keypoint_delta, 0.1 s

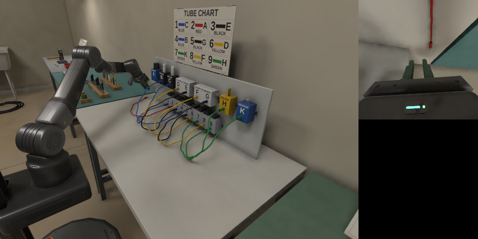R -236 454 1416, 31 82 48, -84 0 54, 22. Base. Camera 1422, 1 45 89, 100 -1 0

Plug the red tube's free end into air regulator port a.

R487533535498499502497499501 B500500500
